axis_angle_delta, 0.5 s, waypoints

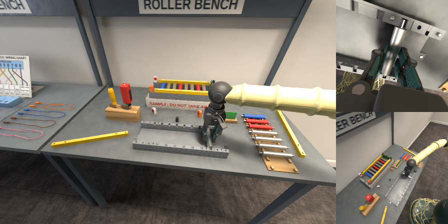R 621 -57 56, -1 -1 -100, 14 -99 1, 28. Base. Camera 134 21 542, 77 20 -61, 25 -97 0

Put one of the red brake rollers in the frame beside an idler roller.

position: 3.1 -4.8 4.4; rotation: 0.00 -0.01 -1.00 11.3
base: 0.0 0.0 0.0
